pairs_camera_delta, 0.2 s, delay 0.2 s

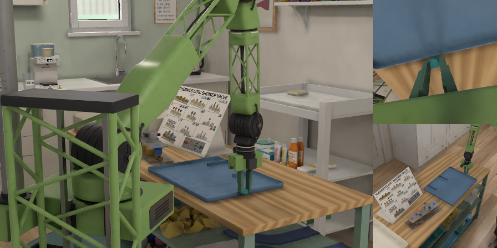R 200 234 1886, 0 98 20, 86 -11 51, 22. Base. Camera 628, 0 -98 -20

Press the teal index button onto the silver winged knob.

position x=-36 y=-78 z=+42 rotation rx=+0.1 ry=-5.0 rz=-1.1 grip=-9 | base forward=+0 left=+0 turn_left=+0.0
